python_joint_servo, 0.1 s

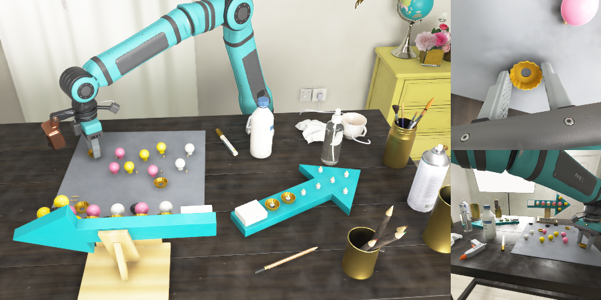R joints 32 11 93 0 75 5, 665 -371 24, 0 0 -100, 60 80 0, 38. Camera 1551 369 834, -75 -27 -60, -33 94 0
arm.servo_j([0.551, 0.200, 1.618, 0.003, 1.317, 0.086])
arm.gripper.move(0.038)

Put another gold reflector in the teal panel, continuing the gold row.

arm.servo_j([0.552, 0.200, 1.612, 0.003, 1.325, 0.086])
arm.gripper.move(0.035)
